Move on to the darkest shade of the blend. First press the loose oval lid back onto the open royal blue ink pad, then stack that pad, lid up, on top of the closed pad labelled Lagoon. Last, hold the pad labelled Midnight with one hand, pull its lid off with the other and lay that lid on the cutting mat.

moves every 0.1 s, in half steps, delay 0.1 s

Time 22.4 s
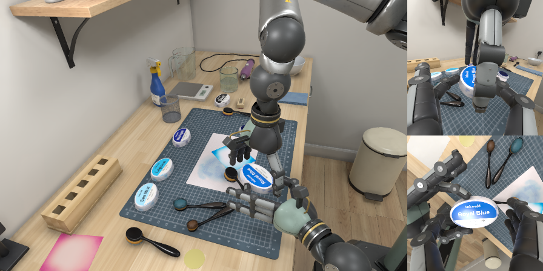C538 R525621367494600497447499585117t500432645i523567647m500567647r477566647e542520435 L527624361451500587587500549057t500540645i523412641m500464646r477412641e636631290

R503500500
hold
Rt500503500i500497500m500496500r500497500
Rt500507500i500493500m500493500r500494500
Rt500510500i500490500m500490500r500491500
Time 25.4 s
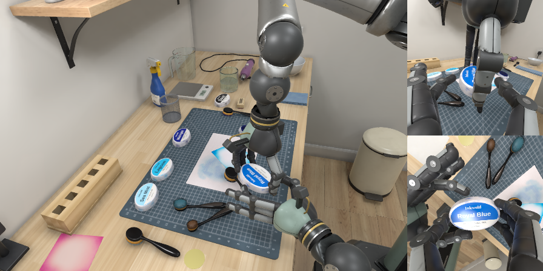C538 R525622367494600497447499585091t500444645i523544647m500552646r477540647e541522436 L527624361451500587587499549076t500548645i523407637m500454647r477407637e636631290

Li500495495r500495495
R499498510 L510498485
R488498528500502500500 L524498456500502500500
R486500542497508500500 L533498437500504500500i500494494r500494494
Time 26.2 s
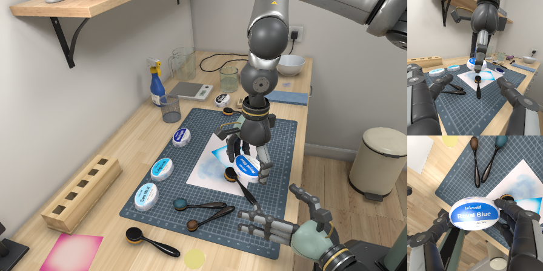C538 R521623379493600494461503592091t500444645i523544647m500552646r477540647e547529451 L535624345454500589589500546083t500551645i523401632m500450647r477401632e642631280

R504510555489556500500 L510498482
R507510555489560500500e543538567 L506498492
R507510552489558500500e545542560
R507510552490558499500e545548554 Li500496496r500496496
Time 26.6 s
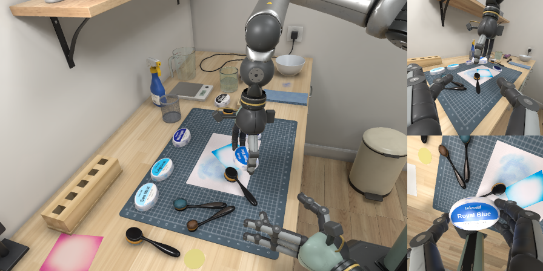C538 R521626390490599490497510599091t500444645i523544647m500552646r477540647e554535463 L537624342456501590590500544083t500551645i523402633m500450647r477402633e642631277

R505512554490560496500
R505510554493560496500
R505510554493560496500
R505510554494560494500 Li500496496r500496496
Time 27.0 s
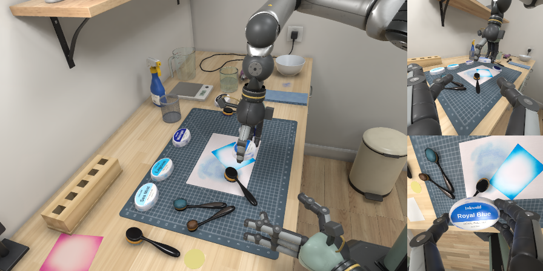C538 R522628401487598487540517590091t500444645i523544647m500552646r477540647e565545474 L537624342456501590590500544083t500551645i523402633m500450647r477402633e642631277

R505512554494560494500
R504512555496560493500
R505510554496560493500 Li500494494
R505510554496560493500 Lr500496496
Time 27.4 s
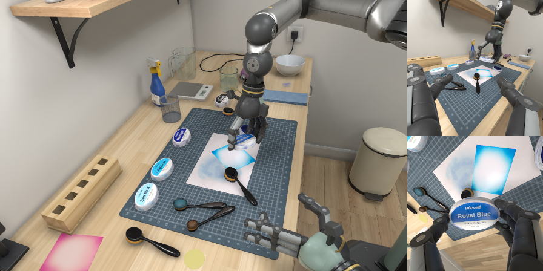C538 R523631413486598489577518562091t500444645i523544647m500552646r477540647e574553480 L537624342456501590590500544083t500551645i523402633m500450647r477402633e642631277

R507512555499560493500e530508516
R505510554500560492500e520498511 Li500496496
R505510554500560492500e520494511
R505510554500560492500e517496509 Lr500496496
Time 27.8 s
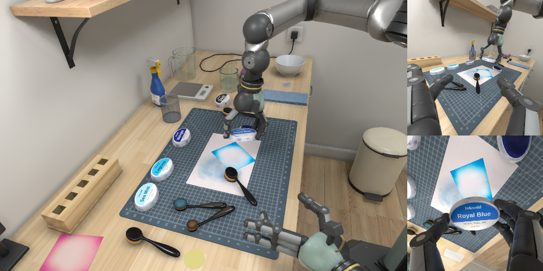C538 R524635427488599493598513516091t500444645i523544647m500552646r477540647e583555484 L537624342456501590590500544083t500551645i523401632m500450647r477402634e642631277

R504510555500560492500e514490509
R502510554501558490500e504486504
R504510552504558490500e499488501 Li500496496
R504510552506560489500e494488500
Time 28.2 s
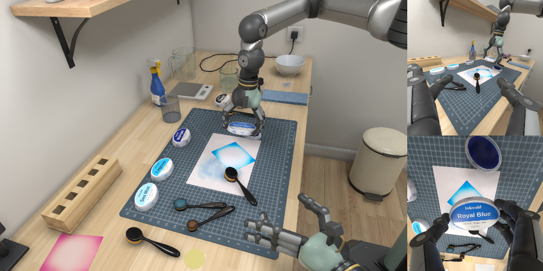C538 R524637438492600497597507477091t500444645i523544647m500552646r477540647e585554485 L537624342456501590590500544083t500551645i523402633m500450647r477403634e642631277

R504510552506560489500e490492499 Lr500496497
R504510552506558489500e492494497
R504510552506558489500e487490496 Li500496496e497500500
R504506541504546490500e487490496 Lr500496496
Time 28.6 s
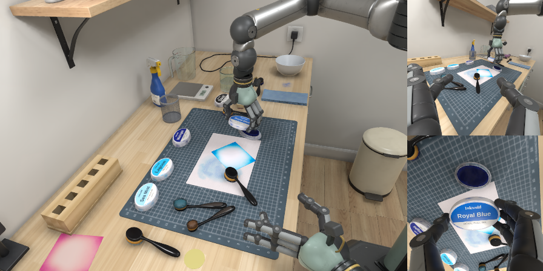C538 R525640449501600502577501437091t500444645i523544647m500552646r477540647e584552485 L537624342456501590590500544083t500551645i523402633m500450647r477402633e642631277

R504504518503522494500e492496497
R501498501e494498497 Lr500496497
Li500496496
hold
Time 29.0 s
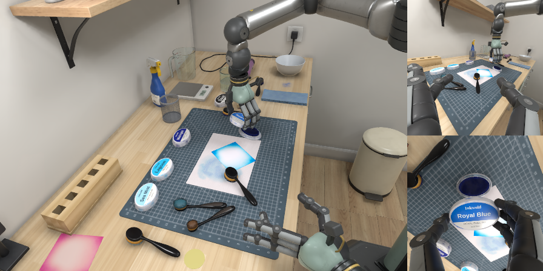C538 R525641455506600504562499422091t500444645i523544647m500552646r477540647e583550485 L537624342456501590590500544083t500551645i523402633m500450647r477399631e642631277

R511506509499500499500 Lr500499499
R527522524492500494500
R535532536489500491500e523490509 Li500496496
R536534537489500491500e520488509
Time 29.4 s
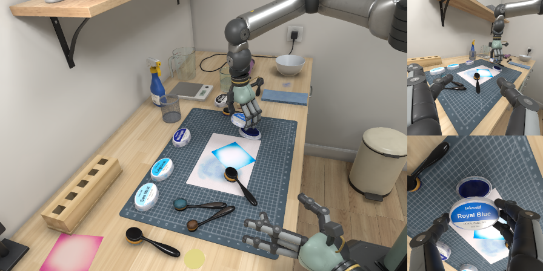C538 R529644458509600500562494422091t500444645i523544647m500552646r477540647e586549486 L537624342456501590590500544083t500551645i523402633m500450647r477397629e642630277

R529534527492500494500
R515534513494498497500
R507528504 Li500496496
R504522499
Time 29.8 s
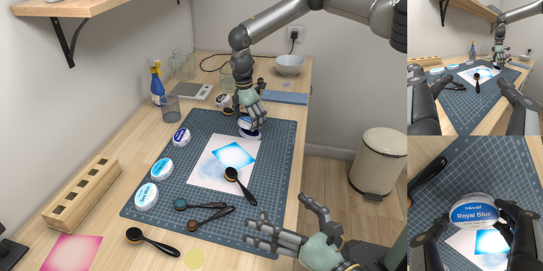C538 R533651463513599495562488423091t500444645i523544647m500552646r477540647e587548486 L537624342456501590590500544083t500551645i523403634m500450647r477398629e642631277

R501516499
R503512500
R506508497 Li500496497
R507502493
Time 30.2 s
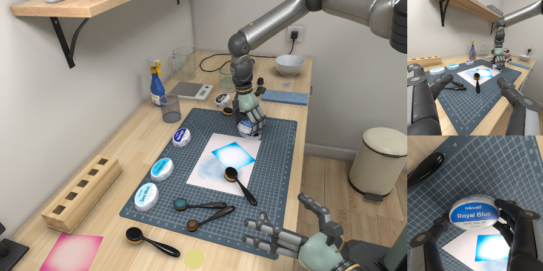C538 R534656463513599495562488423091t500444645i523544647m500552646r477540647e586549486 L537624342456501590590500544083t500551645i523403634m500450647r477398629e642631277

R507498490
R509498492 Li500496496
R507500493503500503500
R506504494508500506500 Li500496497
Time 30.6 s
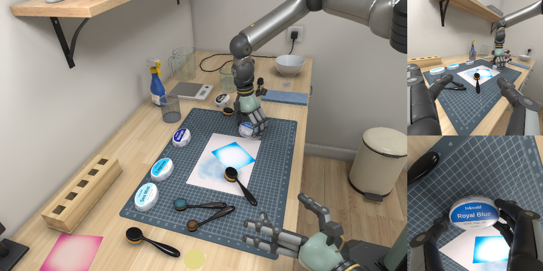C538 R535657461513599495562488423091t500444645i523544647m500552646r477540647e587549486 L537624342456500590590500544083t500551645i523400632m500450647r477398629e642631277

R506506497511500509500 Li500498498
R506506497513500510500 Li500496496
R503506497510502507500 Li500498498
R503510497504500504500
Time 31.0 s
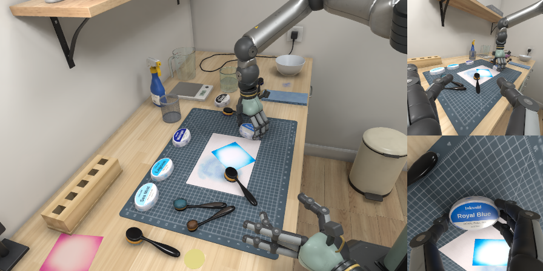C538 R535658461507600503563498422091t500444645i523544647m500552646r477540647e587548486 L537624342456500590590500544083t500551645i523398630m500450647r477398629e642631277

R501512499
R503516500500500500500
R503518500
Rt500541495i500480498m500473499
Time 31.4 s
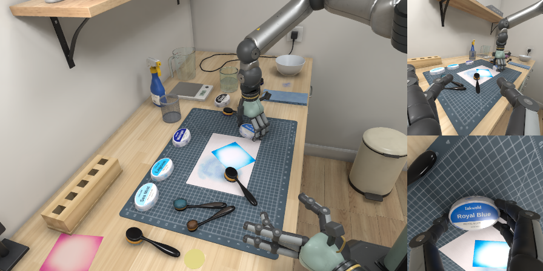C538 R535659461505600504563500422091t500443645i523543647m500552646r477540647e587548486 L537624342456500590590500544083t500551645i523397629m500450647r477398629e642630277

Rt500544494i500478497m500471498r500484498
hold
hold
R501502501
R501488501
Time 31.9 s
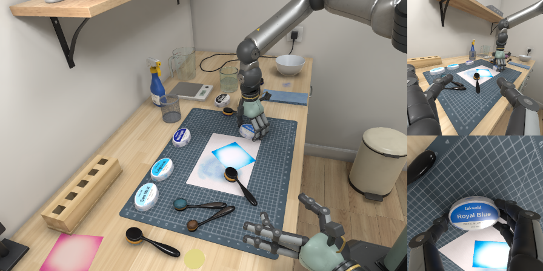C538 R535659461506600504563500422091t500443644i523544647m500552646r477539647e587549486 L537624342456500590590500544083t500551645i523397629m500450647r477398629e642630277

R501472499
R500454494
R500448494
R497446494
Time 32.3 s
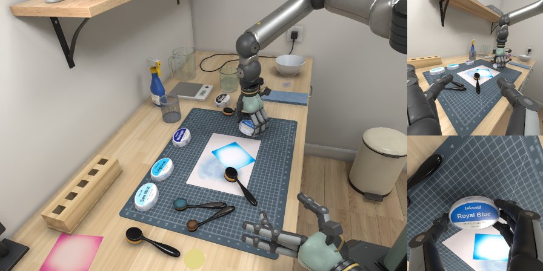C538 R535652460506600504563500422091t500443644i523543647m500552646r477539647e589547487 L537624342456500590590500544083t500551645i523397629m500450647r477398629e642631277

R493442493
R493444493
R496464496
hold
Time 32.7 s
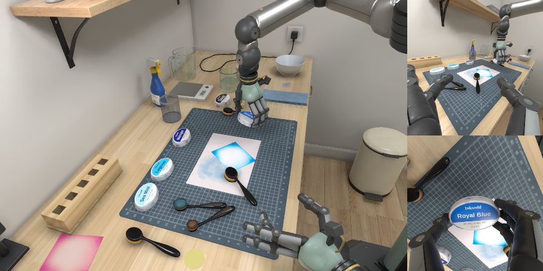C538 R533641459506600504563499422091t500443644i523543647m500552646r477539647e591546487 L537624342456500590590500544083t500551645i523397629m500450647r477398629e642631277

hold
R503498500
R499496496500496503500
R476496479499474510500e489492494
R451496461496452516500e477494491
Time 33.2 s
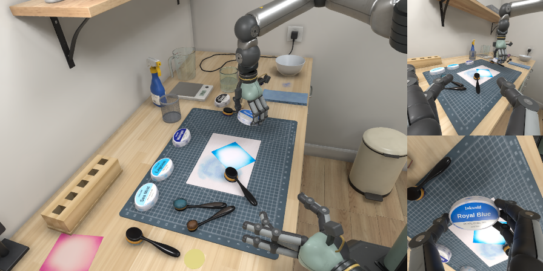C538 R533641459505600504563500423091t500443644i523543647m500552646r477539647e591546487 L537624342456501590590500544083t500551645i523397629m500450647r477398629e642631277

R440496453496444516500
R434492450497440517500
R437494453500440517500
R435494451501440516500
